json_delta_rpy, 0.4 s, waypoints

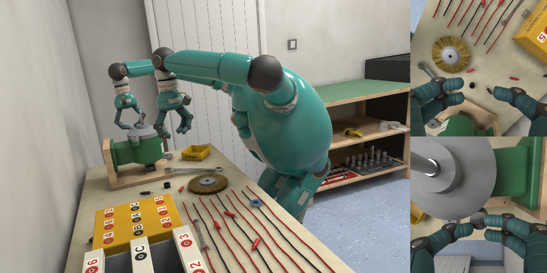R 604 -69 985, -6 9 -99, 100 -2 -7, 13, tips 0 -16 130, 12 15 130, -12 15 131. L 488 276 1019, 1 0 -100, 86 51 0, 38, tips 0 28 129, 12 -27 130, -12 -27 130. Base. Camera 631 1170 1282, -25 -92 -29, -95 29 -12

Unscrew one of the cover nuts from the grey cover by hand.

{"right": {"position": {"x": -4.5, "y": 3.3, "z": 0.3}, "rotation": {"roll": -5.0, "pitch": 2.8, "yaw": -53.7}, "thumb": {"thumb_x": 0.0, "thumb_y": 0.4, "thumb_z": 0.0}, "index": {"index_x": 0.0, "index_y": -0.1, "index_z": 0.1}, "middle": {"middle_x": 0.0, "middle_y": -0.3, "middle_z": -0.1}}, "left": {"position": {"x": -0.1, "y": 0.0, "z": 0.0}, "thumb": {"thumb_x": 0.0, "thumb_y": -0.1, "thumb_z": 0.0}, "index": {"index_x": 0.0, "index_y": -0.1, "index_z": -0.1}, "middle": {"middle_x": 0.0, "middle_y": -0.1, "middle_z": -0.1}}}
